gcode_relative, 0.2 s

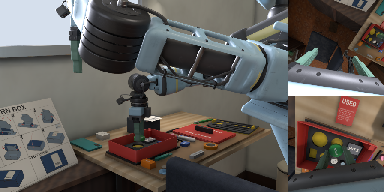R 602 -87 68, -1 0 -100, 29 -96 0, 42. L 490 296 376, 1 0 -100, 0 -100 0, 110. Base. Camera 3 867 438, 51 -84 -19, -86 -52 -1

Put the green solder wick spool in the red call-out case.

T1 G91 G1 X5.0 Y-1.8 Z-12.0 A0.0 B0.0 C0.0 S40.8
